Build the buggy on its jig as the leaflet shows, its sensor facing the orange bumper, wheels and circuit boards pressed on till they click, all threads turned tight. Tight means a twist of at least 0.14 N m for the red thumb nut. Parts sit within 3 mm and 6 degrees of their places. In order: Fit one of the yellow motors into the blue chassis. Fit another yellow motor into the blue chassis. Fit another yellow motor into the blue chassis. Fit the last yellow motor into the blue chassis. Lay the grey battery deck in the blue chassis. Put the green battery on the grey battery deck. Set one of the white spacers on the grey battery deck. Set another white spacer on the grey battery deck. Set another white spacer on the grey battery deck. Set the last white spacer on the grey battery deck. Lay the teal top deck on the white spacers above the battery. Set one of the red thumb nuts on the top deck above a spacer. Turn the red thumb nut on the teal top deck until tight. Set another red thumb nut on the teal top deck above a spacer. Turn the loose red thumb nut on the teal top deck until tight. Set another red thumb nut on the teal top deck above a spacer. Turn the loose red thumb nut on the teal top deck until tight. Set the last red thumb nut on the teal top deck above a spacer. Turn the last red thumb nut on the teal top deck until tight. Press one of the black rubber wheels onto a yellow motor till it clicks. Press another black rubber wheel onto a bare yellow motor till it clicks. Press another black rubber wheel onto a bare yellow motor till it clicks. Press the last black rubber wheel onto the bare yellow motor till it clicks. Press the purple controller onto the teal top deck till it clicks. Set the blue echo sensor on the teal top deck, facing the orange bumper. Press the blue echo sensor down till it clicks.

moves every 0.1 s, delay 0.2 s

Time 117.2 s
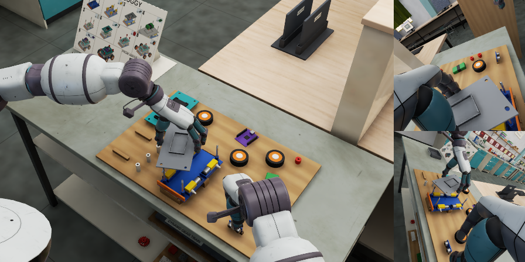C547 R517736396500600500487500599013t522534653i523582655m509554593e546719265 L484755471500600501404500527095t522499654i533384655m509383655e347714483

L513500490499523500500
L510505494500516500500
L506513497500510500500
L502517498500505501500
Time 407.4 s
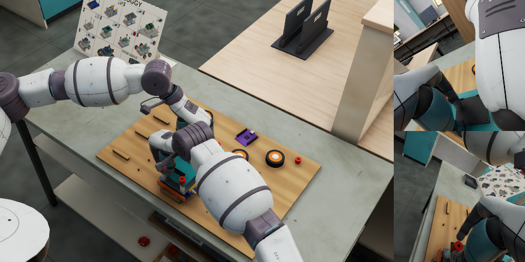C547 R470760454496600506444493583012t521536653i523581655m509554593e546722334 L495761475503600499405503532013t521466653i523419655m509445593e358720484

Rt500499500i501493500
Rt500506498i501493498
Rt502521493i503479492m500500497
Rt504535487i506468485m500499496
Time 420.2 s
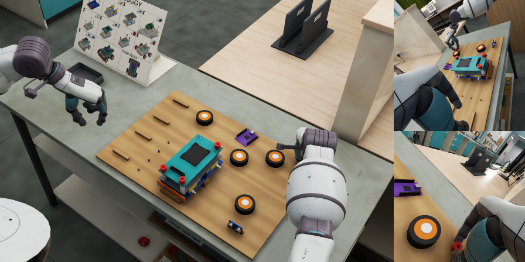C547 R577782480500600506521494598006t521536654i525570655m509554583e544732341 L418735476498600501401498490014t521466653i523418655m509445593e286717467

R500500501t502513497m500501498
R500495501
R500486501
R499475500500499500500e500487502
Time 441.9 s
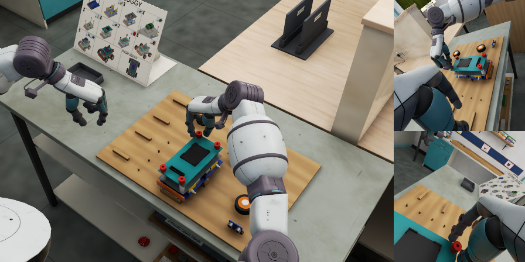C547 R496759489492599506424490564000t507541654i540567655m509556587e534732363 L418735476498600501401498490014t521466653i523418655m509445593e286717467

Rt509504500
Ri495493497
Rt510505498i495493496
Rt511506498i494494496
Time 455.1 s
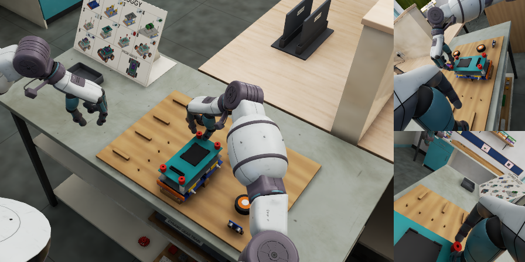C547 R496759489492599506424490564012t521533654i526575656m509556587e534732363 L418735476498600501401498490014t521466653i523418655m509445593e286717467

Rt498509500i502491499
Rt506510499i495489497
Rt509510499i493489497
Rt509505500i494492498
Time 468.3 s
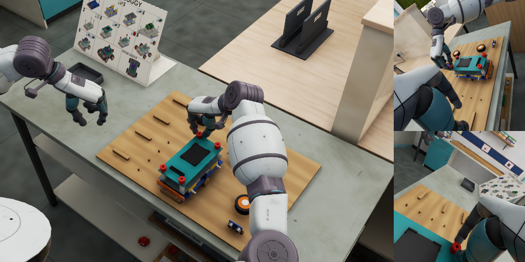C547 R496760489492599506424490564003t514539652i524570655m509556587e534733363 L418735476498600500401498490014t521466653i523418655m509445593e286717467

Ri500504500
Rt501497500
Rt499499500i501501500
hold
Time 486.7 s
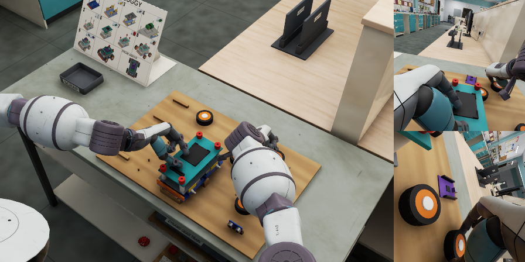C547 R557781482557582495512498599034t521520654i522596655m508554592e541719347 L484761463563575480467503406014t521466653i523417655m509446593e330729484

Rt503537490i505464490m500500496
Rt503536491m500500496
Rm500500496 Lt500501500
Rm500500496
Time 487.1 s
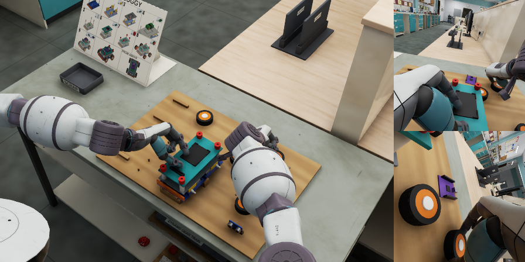C547 R557781482557582495512498599032t522522653i522594655m509554587e541719347 L484761463563575480467502406014t521466653i523417655m509446593e330729484

hold
Rm500500496
hold
R501502502
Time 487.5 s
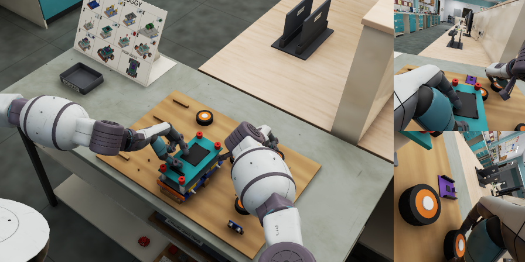C547 R557781482557582495512498599033t522521653i522594655m509554582e541719347 L484761463563575480467502406015t521467653i523417655m509446593e330729484

R501496502m500502498
R501489502
R499484501501501502500e500490496
R497484499502502505500e501490494
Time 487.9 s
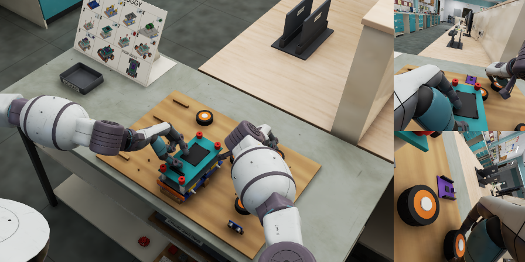C547 R557780482557582495512498599033t522521653i522594655m509555579e541718347 L484761463563575480467502406015t521467653i523417655m509446593e330729484

R494489496504503511500e504496489
R490496493506504516500e507504484 Li496488500
R486499490508506521500e509508479
R484500488510508525500e511512472 Li496489501
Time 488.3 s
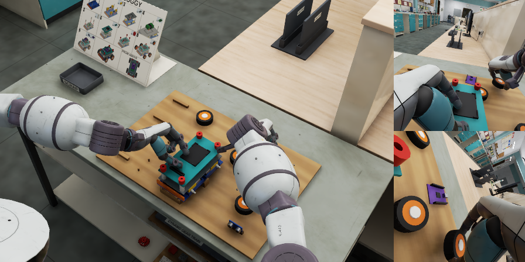C547 R555774481548588497515495599034t522521653i522594655m509556578e542715344 L484761463563575480467502406015t521467653i523417655m509446593e330729484

R483500487511508527500e511515471
R483501487511508527500e511519468
R482501487511508527500e510520467
R482503486511507527500e509520468
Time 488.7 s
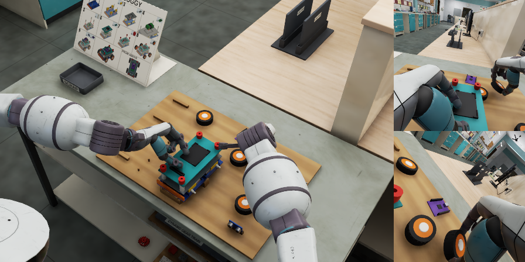C547 R546773475515599508529488595034t522521653i522594655m509556578e546720334 L484761463563575480467502406015t522467653i523416654m509446593e330729484

R482502487511507528500e507519468
R482503486511508528500e506521467
R482503486511508527500e505522467 Li496490502
R482505486511508527500e504523467
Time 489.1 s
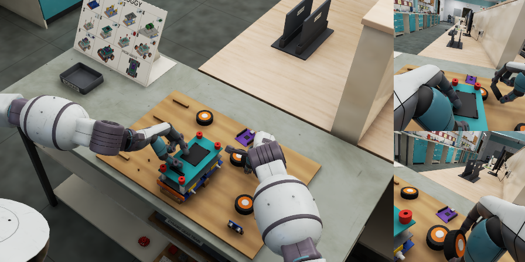C547 R536773470479595524544487589034t522521653i522594655m509556578e550727320 L484761463563575480467502406016t522467653i523416654m509446593e330729484

R481505487511507527500e502523468 L501513503
R482505487511507527500e501521468
R484504489509506523500e500518473
R487506491507505519500
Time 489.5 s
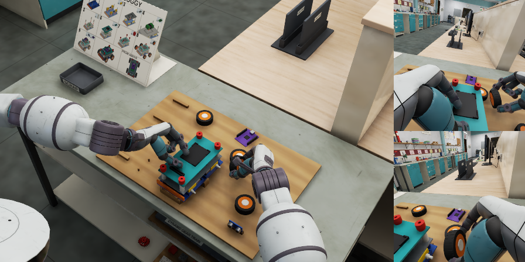C547 R527772464450576541557493582034t522521653i522594655m509556578e551736307 L484761463563575480467502406015t521467653i523417655m509446593e330729484

R490509496505503513500
R494514499503502507500
R494515504
R493516507500500501500
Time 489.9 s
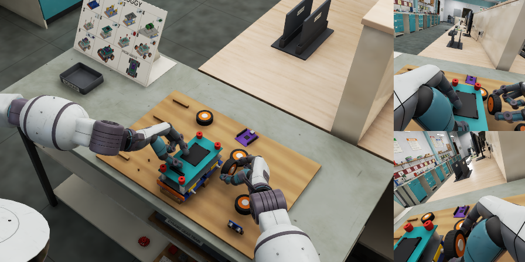C547 R521774461437558552564499577034t522521653i522594655m509556578e551744298 L484761463563575480467503406015t521467653i523417655m509446593e330729484

R495510507
hold
R501502501
hold
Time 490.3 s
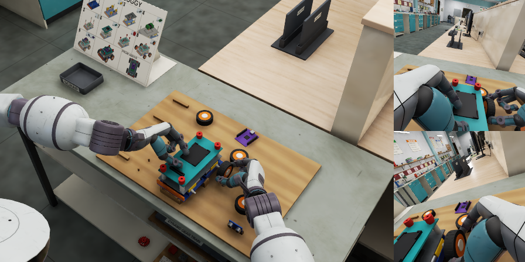C547 R518778463437557552564500577034t522521653i522594655m509556578e551746300 L484761463563575480467503406015t521467653i523417655m509446593e330729484

R501503502
R501503503500499501500
R500503504500497501500
R499502504 Li496488501
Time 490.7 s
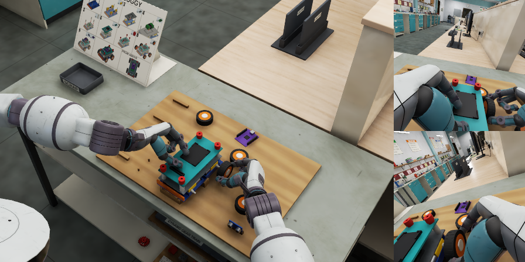C547 R518778463437557552563500577034t522521653i522594655m509556578e551746299 L484761463563575480467503406015t521467653i523417655m509446593e330729484

R498502505
R497502505
R496503505
R496502505
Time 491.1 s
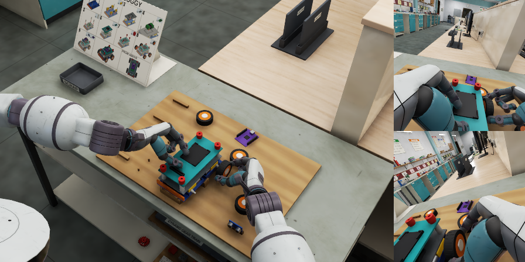C547 R517778464435557551562500579034t522521653i522594655m509556578e551746301 L484761463563575480467503406015t521467653i523417655m509446593e330729484

R497502505
R498502504
R498503504
hold
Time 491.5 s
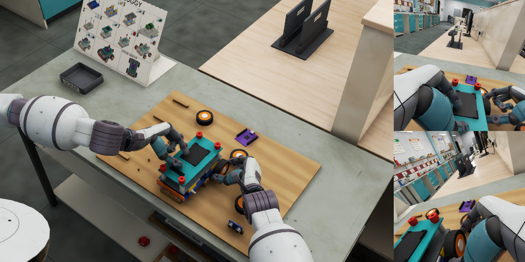C547 R516778465435557551561500579034t522521653i522594655m509556578e551747302 L484761463563575480467503406015t521467653i523417655m509446593e330729484

R501502502 Li496488500
hold
Li496489501
hold
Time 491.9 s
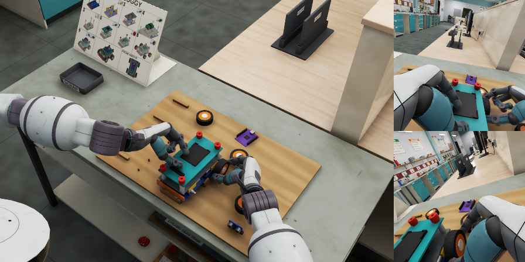C547 R516778465435557551562500579034t522521653i522594655m509556578e551747303 L484761463563575480467502406016t522467653i523416654m509446593e330729484

Lt499500500
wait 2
R499503503
R497503504
R495502506
R493503507 Li496490502
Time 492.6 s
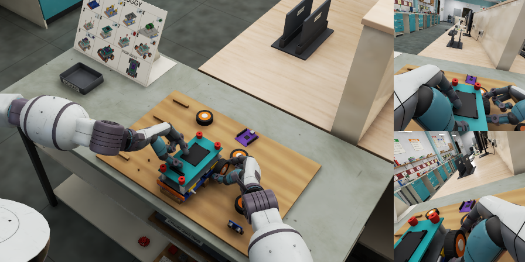C547 R516778465435557551562500579034t521521653i522594655m509556578e551747303 L484761463563575480467502406015t522467653i523416654m509446593e330729484

R493503507
R493503507
R492503507
R491503507
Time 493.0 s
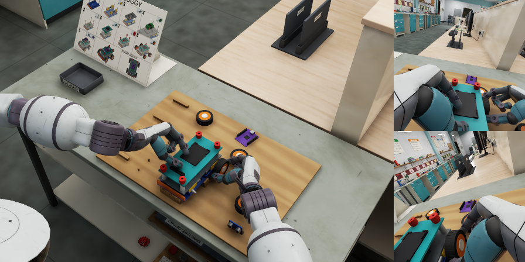C547 R515778466436557551562500578033t520522653i521594655m509556578e551747304 L483761463563575480467503405015t521467653i523417655m509446593e330729484

R491503508
R491504508
R491504507
Li496490501
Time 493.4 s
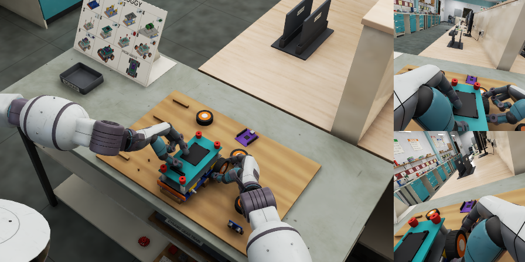C547 R515778467436557551562500578033t519522653i521594655m509556578e551747304 L483761463563575481468503405015t521467653i523417655m509446593e330729484

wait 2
Li496491501
R493504506
R496504504
R498504502
R499504501
R501504500
R503503499
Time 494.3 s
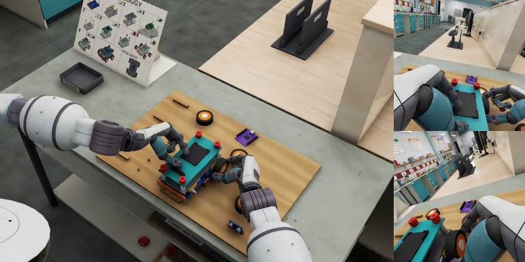C547 R515778466435557551562500579033t520522653i522594655m509556578e551748304 L483761463563575480467503406015t521467653i523417655m509446593e330729484

R504503498
R504503498t502536490
hold
hold
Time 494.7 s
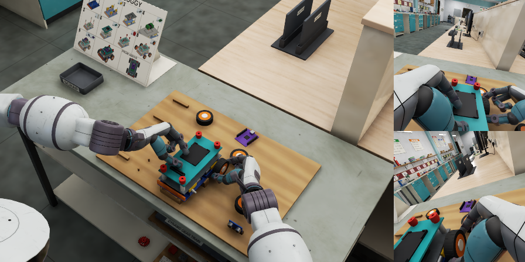C547 R515778466435557551562500579033t522521653i522594655m509556578e550748303 L483761463563575480467503406015t521467653i523417655m509446593e330729484

hold
R501502501500500500500
Li496490501
Lt500500501
hold
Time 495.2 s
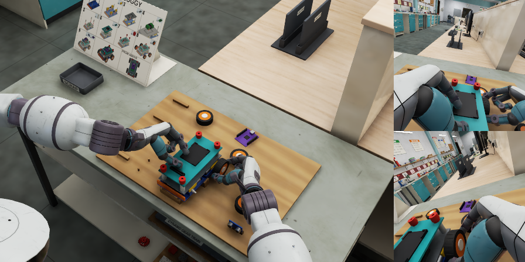C547 R515778466435556551562499579033t522522653i522595655m509556578e550748303 L483761463563575480467502406015t521467653i523417655m509446593e330729484

R501502501
Rt501535491
hold
Lt500501499
R501502501
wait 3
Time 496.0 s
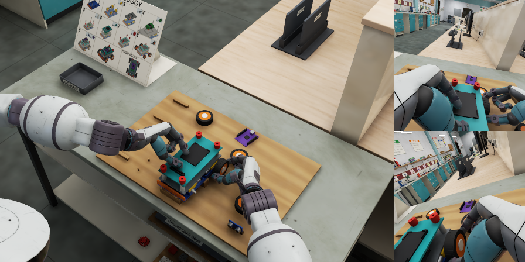C547 R515778466435556551562499579033t521522653i522594655m509556578e550748303 L483761463563575480467502406015t522467653i523417655m509446593e330729484

hold
R502502501t500518497i502481497
R504502499t499500500i500499500
R504503498t500499500i500501500
hold
Rt500500499i500500499
Rt500499500i500500499
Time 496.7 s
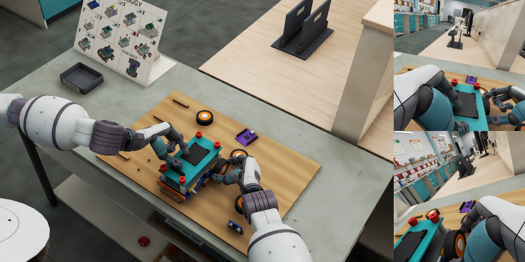C547 R516778465435557551562499579036t521520653i522596655m509556578e550748302 L483761463563575480467503406015t522467653i523417655m509446593e330729484

Rt500495500i500504500m500500501
Rt500491500i500508500m500499506 Li496489501
Ri499509500m500500507
Ri499505500m500500507
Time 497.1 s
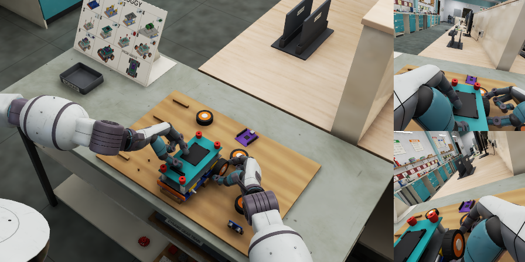C547 R516778465435557551562499579039t521518653i522598654m509556578e550748302 L483761463563575480467503406015t522467653i523417655m509446593e330729484

Rt501499500i500500501m500500507
Ri500498500m500499506
Rt500501500m500499505
Rm500499503
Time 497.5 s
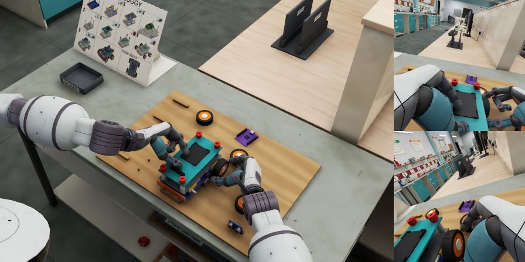C547 R516778465435557551562499579050t521511653i521606655m509556587e551748302 L483761463563575480467503406016t522467653i523417655m509446593e330729484

hold
hold
R507498497
R513493493t500499500i500501500
R514482492499500500500
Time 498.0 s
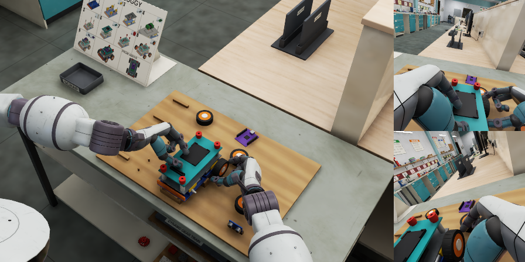C547 R516778465435557551562499579048t521511653i521604654m509554592e550748302 L483761463563575480467503406016t522467653i523417655m509446593e330729484

R511475494
R507479496497499496500
R504490496495498491500e501485501 Li496490501
R502497494491497485500e502480502
